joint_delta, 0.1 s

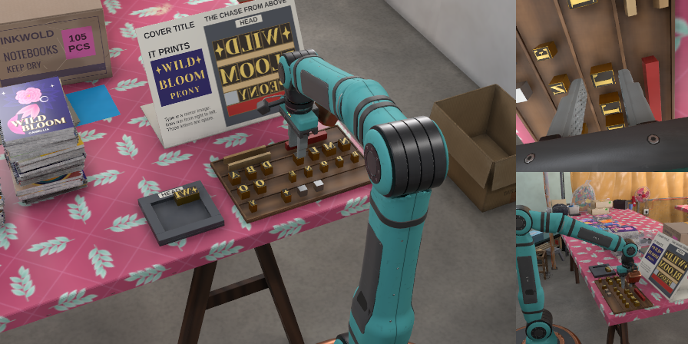R joints 7 -7 120 0 67 82, 555 -56 57, 0 1 -100, 100 1 0, 35. Camera -857 647 1378, 69 -29 -66, -40 -92 -1

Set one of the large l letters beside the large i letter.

R502501500497499500500
